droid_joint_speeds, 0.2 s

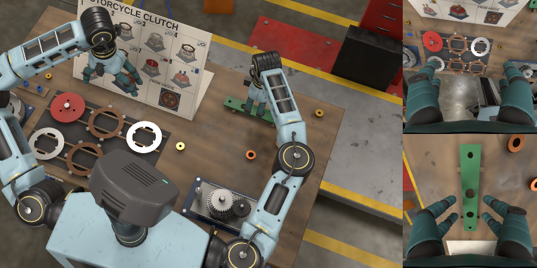R joints 87 19 -89 49 -92 87 36, 617 -167 60, 0 0 -100, -100 9 0, 46, tips 19 -31 131, 19 31 131, -19 31 131, -19 -31 131. L joints 127 47 -97 99 -62 106 -36, 433 200 307, 0 0 -100, 0 -100 0, 112, tips 19 66 131, 19 -66 131, -19 -66 131, -19 66 131. Torso joints 684. Base. Camera -200 -215 1466, 43 12 -90, 29 -96 1

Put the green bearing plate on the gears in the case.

[-0.03, -0.01, -0.01, -0.01, -0.01, -0.03, 0.00, 0.59, 0.000, 0.000, 0.000, 0.000, 0.000, 0.000, 0.000, 0.000, 0.000, 0.000, 0.000, 0.000, 0.00, 0.00, 0.00, 0.00, 0.00, 0.00, 0.00, 0.00, 0.000, 0.000, 0.000, 0.000, 0.000, 0.000, 0.000, 0.000, 0.000, 0.000, 0.000, 0.000, 0.000, 0.000, 0.000, 0.00]
